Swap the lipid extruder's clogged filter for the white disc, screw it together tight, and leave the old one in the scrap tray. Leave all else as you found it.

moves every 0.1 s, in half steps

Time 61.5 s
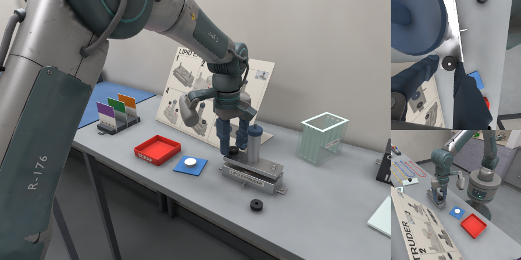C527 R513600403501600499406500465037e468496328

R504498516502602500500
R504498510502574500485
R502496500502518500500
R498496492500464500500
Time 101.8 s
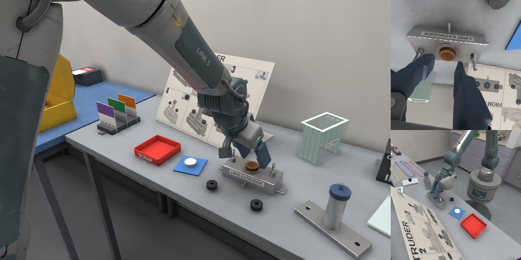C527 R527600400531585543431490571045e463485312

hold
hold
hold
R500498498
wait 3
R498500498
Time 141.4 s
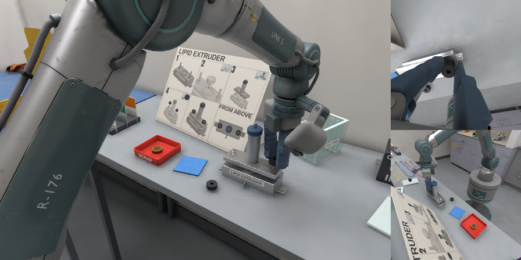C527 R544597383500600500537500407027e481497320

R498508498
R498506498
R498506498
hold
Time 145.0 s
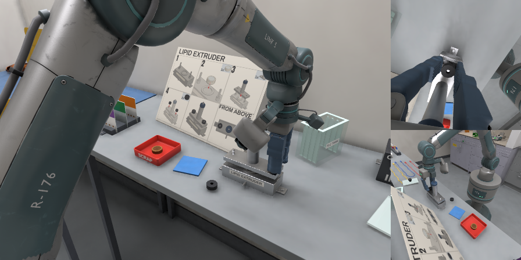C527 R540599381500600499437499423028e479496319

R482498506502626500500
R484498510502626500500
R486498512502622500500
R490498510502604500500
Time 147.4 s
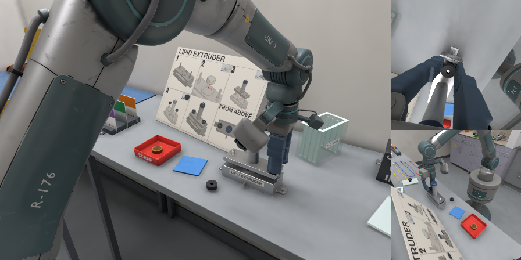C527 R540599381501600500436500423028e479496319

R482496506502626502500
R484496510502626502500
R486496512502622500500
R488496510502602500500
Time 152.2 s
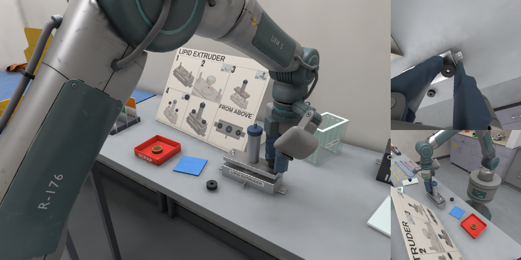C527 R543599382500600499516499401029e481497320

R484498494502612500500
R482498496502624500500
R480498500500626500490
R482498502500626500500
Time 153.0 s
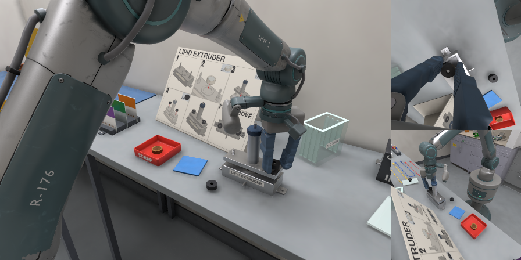C527 R537599383500600499400500497028e478495320

R492498508502574500510
R496498500502518500507
R498498494500464500500
R500496488500416498500
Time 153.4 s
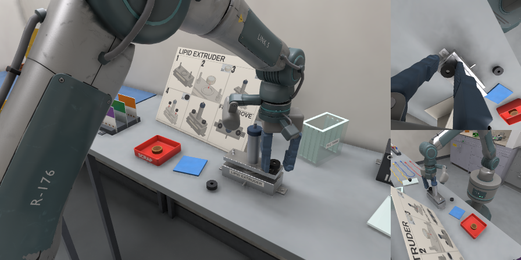C527 R537600383500600499400500500035e478495320

R504496484500390498500
R508496484502376500500
R514498486500374500500
R516498492500374500500
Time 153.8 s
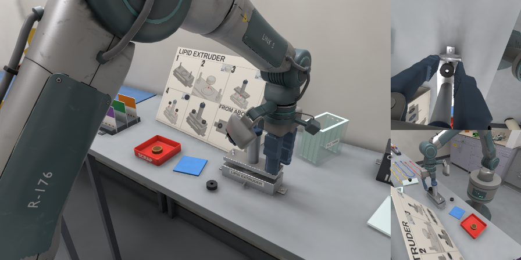C527 R539599381500600500433500426035e479495319

R516498496498374500500
R518498502498374500500
R518496506500378498500
R512496508500398498500
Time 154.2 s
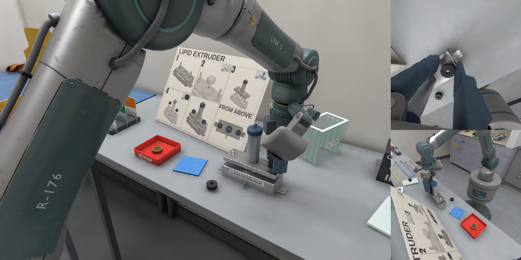C527 R543600382500600500512500401035e481497320

R506496506500426500486
R498498502500482500500
R494498498500536500500
R488496494500584498500
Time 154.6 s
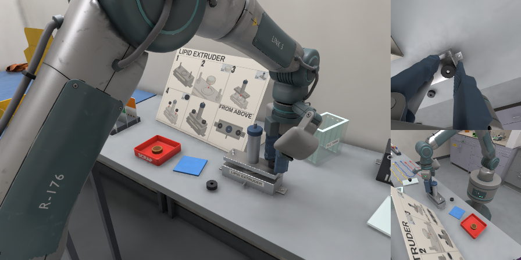C527 R543600382500600500515500401035e481497320

R482496494500610500500
R478496496502624500500
R478496500502628500500
R478496504500628500500
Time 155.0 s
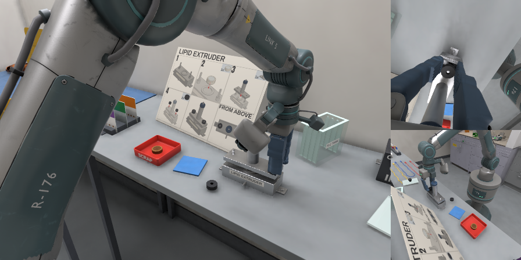C527 R540600381500600500436500423028e479496319

R480496506500626502500
R482496510502626500490
R484496514502622500500
R488496514502602500500
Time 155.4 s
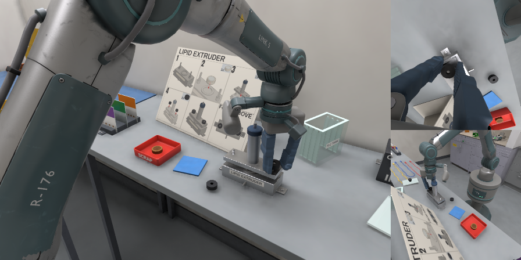C527 R537600383500600499400500497027e478495320

R492496512502578500500
R494496508502544500500
hold
hold
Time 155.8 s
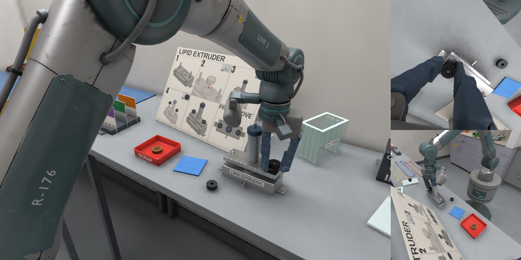C527 R537600384500600499403500524027e478496321

hold
R496496498502474500510
R498496494502444500508
R500496490502410500500
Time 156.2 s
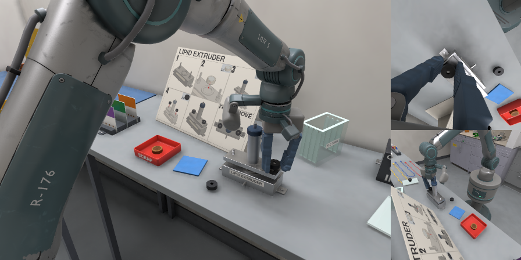C527 R537600383500600500400500501032e478495320

R502496486500388500500
R508496484500376500500
R512498486500374500500
R516498490500374500500
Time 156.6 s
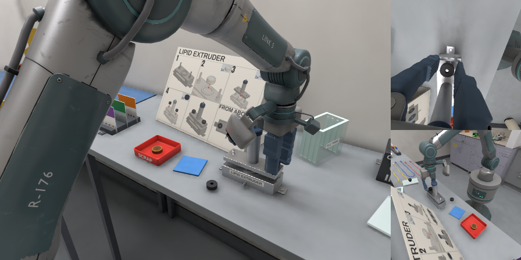C527 R539600381500600500433500425035e479495319

R518498496500374500500
R518498502500374500500
R518496506500378498500
R512498508500398498500
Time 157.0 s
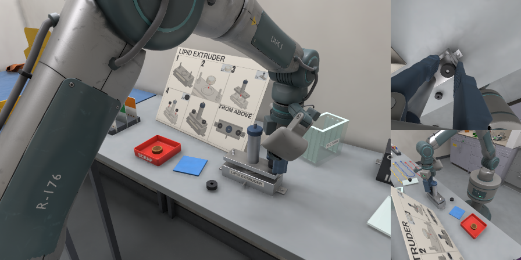C527 R543600382500600500512500401035e481497320

R506496508500428498486
R498498502500482500500
R494496498500536500500
R488496494500584500500
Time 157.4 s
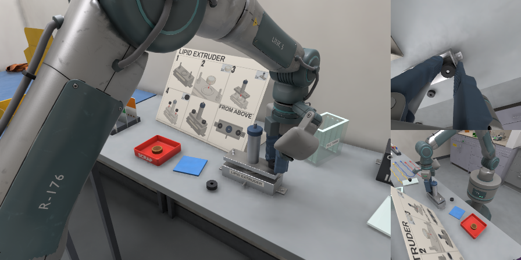C527 R543600382500600500515500401028e482497320

R484496494500610498500
R480496496500624500500
R480496500502626500500
R480496504502626500490
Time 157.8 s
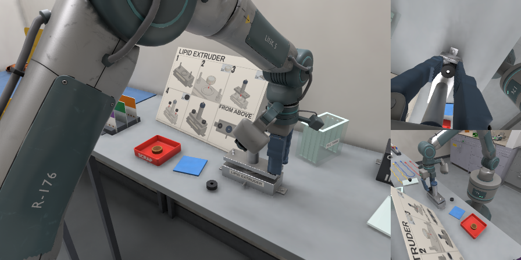C527 R540600381500600499445500417028e479496319

R480496506502626500500
R482496510502626500500
R486496512502622500500
R488496512502602500500
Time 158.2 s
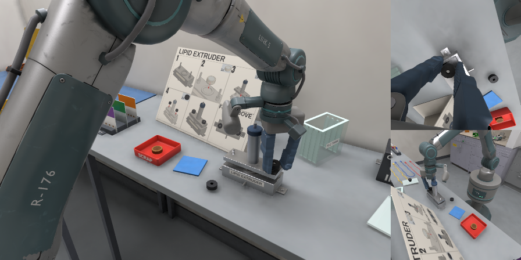C527 R537600383500600499400500498028e478495320

R492496510502572500510
R494496502502518500508
R498496496502464500500
R502498488502416500500
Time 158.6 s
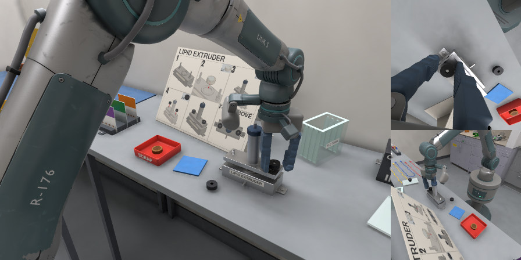C527 R537600384500600499400500507036e478495320

R506498484502388500500
R508498484500376500500
R512496486500374498500
R516498490500374498500
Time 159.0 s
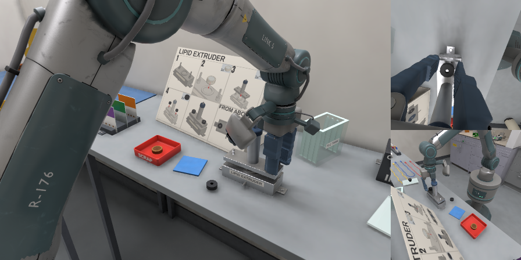C527 R539600381500600500433500425036e479495319

R518498494500374500500
R518498502498374500500
R516496508500378500500
R512496508500398498500
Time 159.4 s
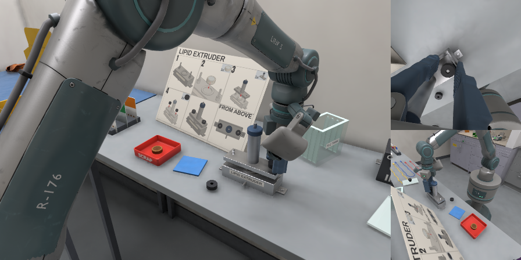C527 R543600382499600500512500401036e481497320

R508498506500428498486
R500498502500482498500
R492496498500536500500
R486496494500584500500
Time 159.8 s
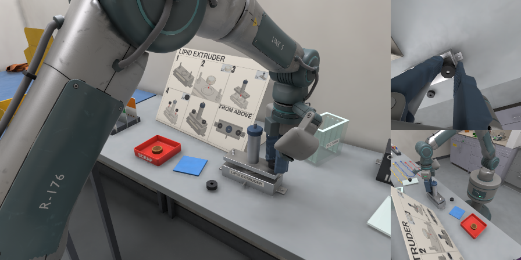C527 R543600382500600500516500401028e482497320

R482496494500612500500
R480496496502624500500
R478496498502628500500
R478496504502628500490
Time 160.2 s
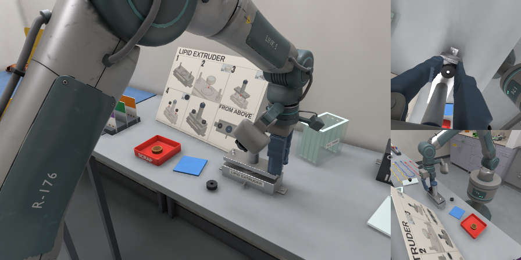C527 R540600381500600500436500423028e480496319

R480496506502626500500
R482496510502626500500
R484496512502622500500
R488496512502602500500
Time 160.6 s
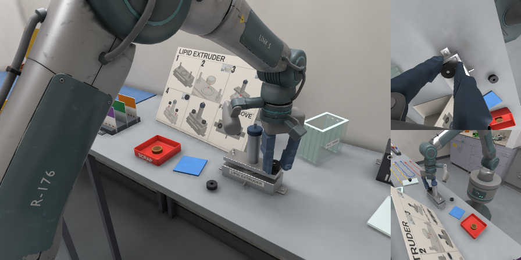C527 R537600383500600499400500497028e478495320

R492496510502574500510
R494496504502518500508
R498496496502464500500
R502496488500416500500
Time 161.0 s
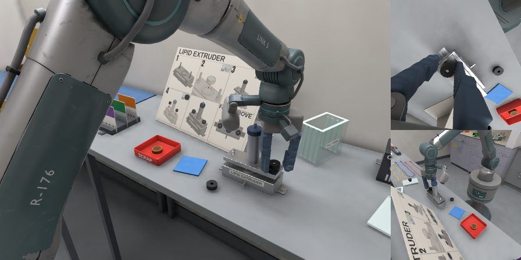C527 R537600383499600500400499500036e478495320

R506496484500390498500
R508498484500376498500
R512498486500374500500
R516498490500374500500
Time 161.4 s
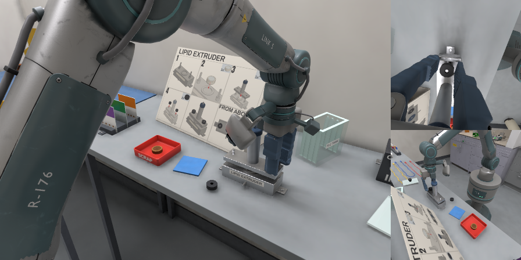C527 R539600381500600500433500425036e479495319

R518498496500374500500
R516496502500374498500
R516496506498378498500
R512496508498398498500
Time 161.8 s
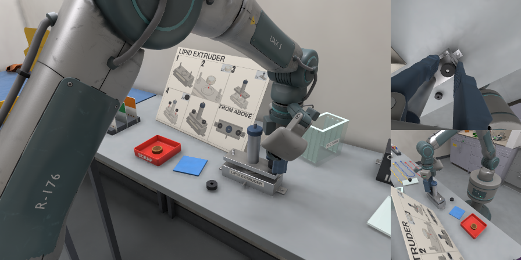C527 R543600382500600500512500401036e481497319

R508498508500428500486
R500498502500482500500
R494498498500536500500
R488498494500584498500
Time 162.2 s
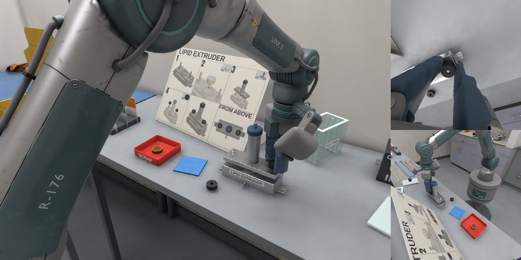C527 R543600382500600499516500401028e482498320

R484498494502612498500
R482498496502626500500
R480498500502626502490
R480498502502626502500
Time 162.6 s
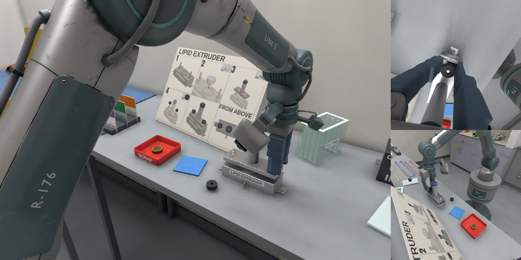C527 R540600381500600500436500423028e479496319

R482498506502626500500
R484498510502626500500
R486498512502622500500
R490498510502602500500
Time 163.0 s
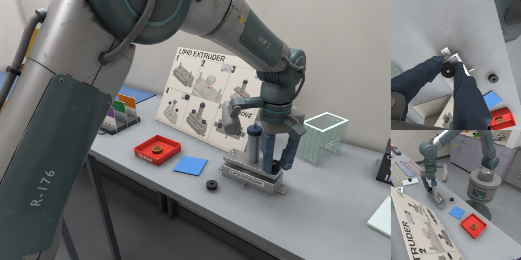C527 R537600383500600499400500497028e478495320

R492498508502578500500
R494498504502544500500
hold
hold
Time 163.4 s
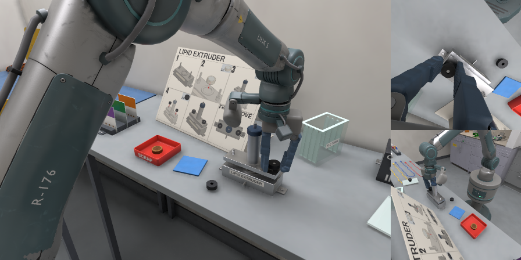C527 R537600384500600500403500524028e478496320

hold
R496496496500474500510
R498496492500444500508
R500498486500410500500
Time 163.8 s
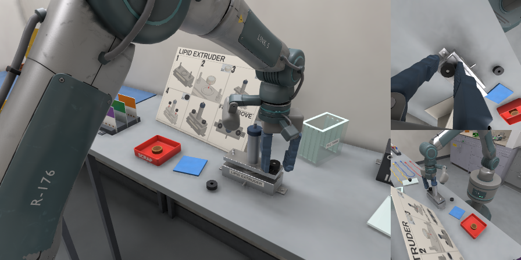C527 R537600383500600500400500500038e478495320

R504498484500388498500
R510498484500376500500
R512496486500374500500
R516498490500374500500
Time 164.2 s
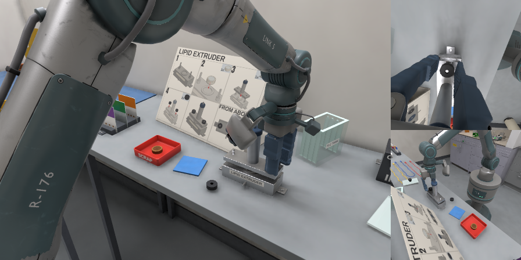C527 R539600381499600500433500425036e479495319

R516498496500374498500
R518496502498376498500
R518496506498380498500
R514496508500398500500
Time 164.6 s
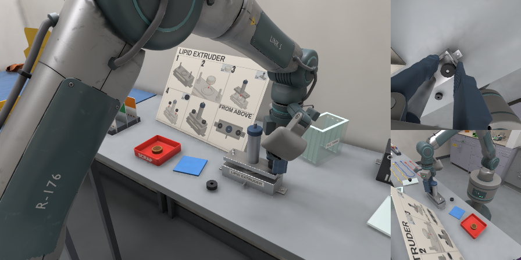C527 R543600382500600500512500401036e481497320

R506498508500426500486
R498496502500482500500
R492498498500536498500
R488496492500584498500
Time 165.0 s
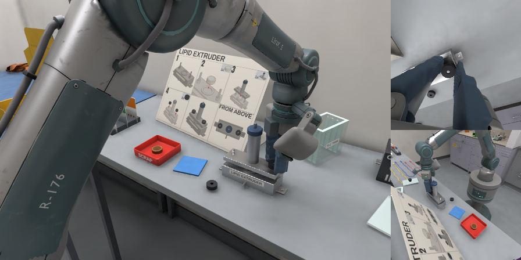C527 R543600382500600499515499401027e482498320

R484496492502610500492
R480498494502624500492
R480498498502626500500
R480496502500626500500
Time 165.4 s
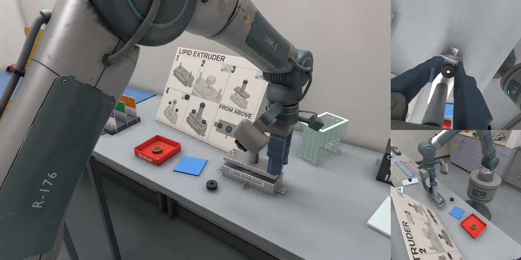C527 R540600381500600500436500423027e479496319

R480496506502624500500
R482496510502626500500
R484496512502622500500
R488496512502602500500
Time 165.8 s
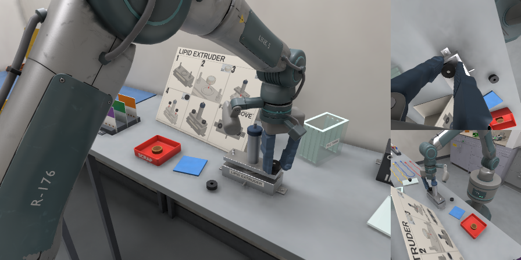C527 R537600383500600499400500498027e478495320

R492496508502572500510
R494496502502518500509
R496496496502464500500
R502498488500416500500
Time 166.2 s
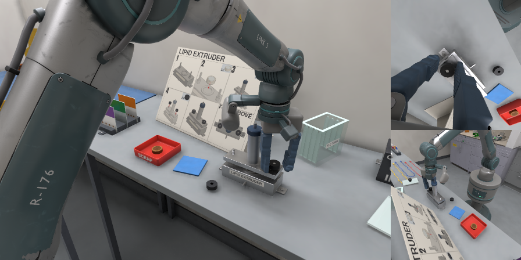C527 R537600383500600500400500500036e478495320

R506498484500390500500
R510498484500376500500
R512496486500374500500
R516498490500374500500
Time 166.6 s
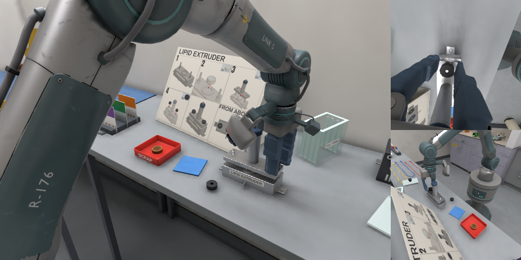C527 R539600381500600500433500426036e479495319

R516498496500374500500
R518498502500374498500
R516496508500378498500
R512496508500398498500
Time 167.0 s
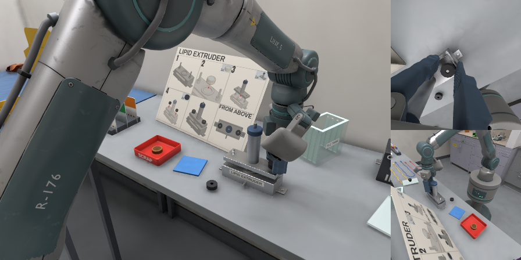C527 R543600382500600500512500401036e481497320

R508498508500426500486
R500496502500482500500
R494498498500536498500
R486498494500584498500
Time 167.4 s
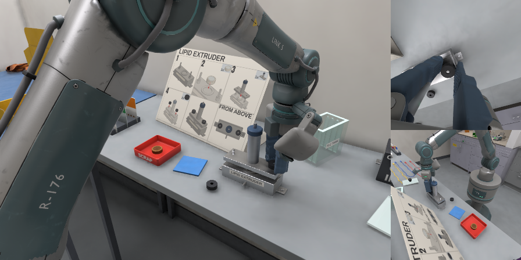C527 R543600382500600500516500401029e482497320

R482498494500612500500
R480498496500624500500
R480498500502628500500
R480498504502628500490
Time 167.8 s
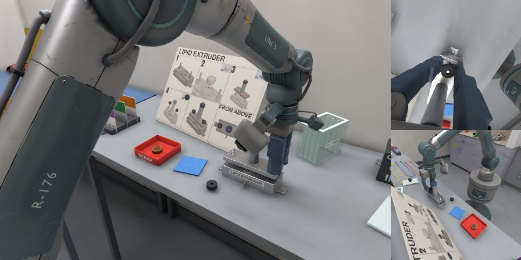C527 R540600381500600499436500423028e479496319

R480498506502626502500
R482498510502624500500
R486498512502622500500
R488498512502604500500
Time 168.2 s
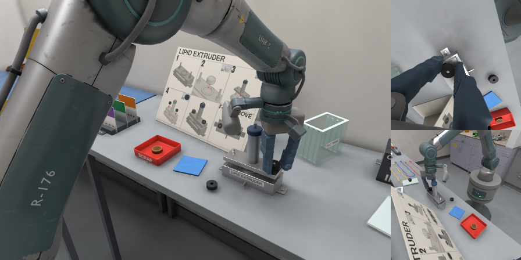C527 R537600383500600499400500497028e478496320

R492498510502574500510
R496498502502518500508
R498496496502464500500
R502496488502416500500
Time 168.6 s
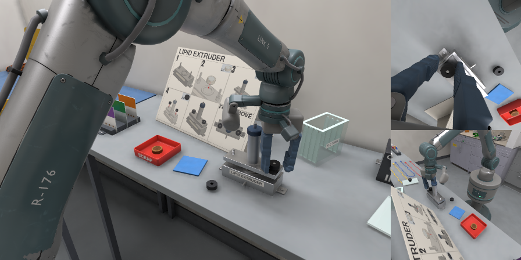C527 R537600383500600500400500501036e478496320

R504496484502388500500
R508498484500376500500
R512498486500374498500
R516498490500374498500
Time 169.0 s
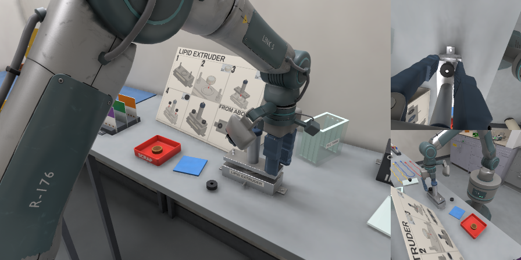C527 R539600381500600500433500426036e479495319

R518496494500374500500
R518496502498374500500
R516498508500378498500
R512498508500398498500
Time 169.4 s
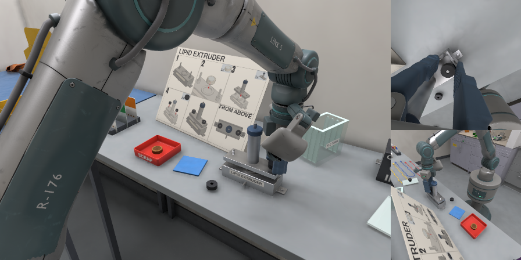C527 R543600382500600500512500401036e481497320

R506496506500428500486
R500496502500482500500
R492498498500536500500
R488498494500584498491
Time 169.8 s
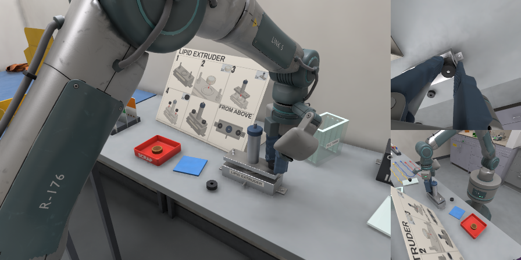C527 R543600382500600500515500401027e482498320

R484498492500612498500
R480498494500624500500
R480498498502626500500
R480498502502624500500
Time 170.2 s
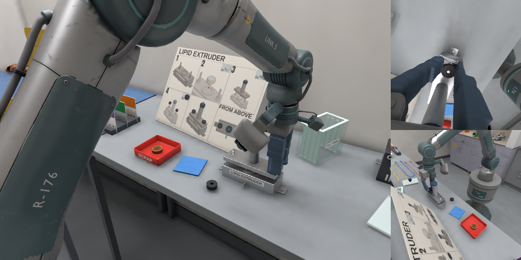C527 R540600381500600499436500423027e480496319

R480498506502624500500
R482498508502626500500
R484498512502622500500
R488498510502602500500
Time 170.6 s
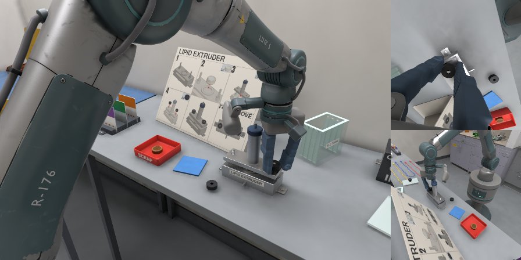C527 R537600383500600499400500497027e478495320

R492498510502578500500
R494498506502544500500
hold
hold
